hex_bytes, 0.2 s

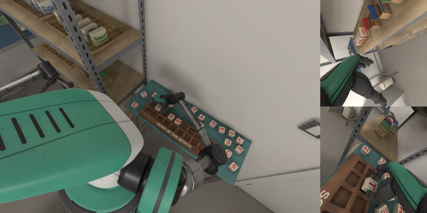R 31 823 499, -1 100 4, -80 -3 60, 31, tips 15 22 124, 24 69 125, 6 69 125, -10 43 56, -22 42 51. L -587 659 522, -69 70 -20, 1 -27 -96, 96, tips 15 12 123, 21 -106 124, 4 -106 125, -13 -107 122, -28 -104 102. Base. Camera 879, 4 85 52, 100 -5 0

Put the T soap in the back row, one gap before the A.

8047FA81A7FE79B7E9D37800800800800800800800800800800800800800800800800800800800800800000800800800800800800800800800800800800800800800800800800
